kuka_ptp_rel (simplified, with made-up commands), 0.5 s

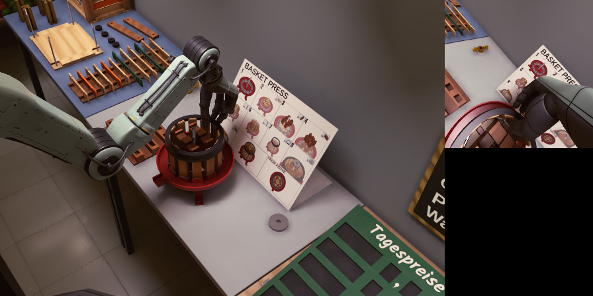R joints -24 26 98 4 -104 -12, 584 253 179, -22 -19 -96, 77 57 -29, 28, tips 19 33 149, 30 80 150, 8 80 150, -13 49 73. Torso joints 763. Base. Camera 371 -740 1103, 17 68 -72, 97 -23 0

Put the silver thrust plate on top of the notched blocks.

PTP_REL {A1 -0.01, A2 0.28, A3 0.26, A4 0.01, A5 -0.54, A6 0.04}
GRIP(31.5)
SET_middle({middle_x 0.0, middle_y -1.8, middle_z 0.6})
SET_ring({ring_x 0.1, ring_y -0.2, ring_z 2.8})
